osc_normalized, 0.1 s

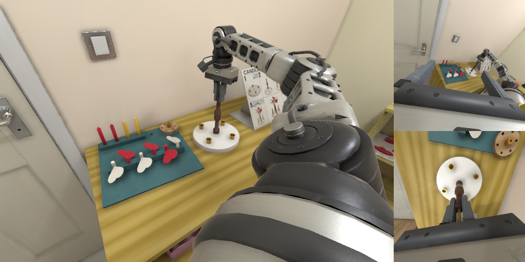R 341 -635 194, 0 0 -100, 99 -14 0, 14. L 345 166 499, 45 -88 -17, -86 -48 20, 110. Base. Head -58 37. Camera 87 -74 489, 43 -68 -60, -84 -54 0

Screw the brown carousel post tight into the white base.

[0.000, 0.000, 0.000, 0.000, 0.000, -0.343, 0.84, 0.000, 0.000, 0.000, 0.000, 0.000, 0.000, -1.00, 0.000, 0.000, 0.000, 0.000, 0.000]
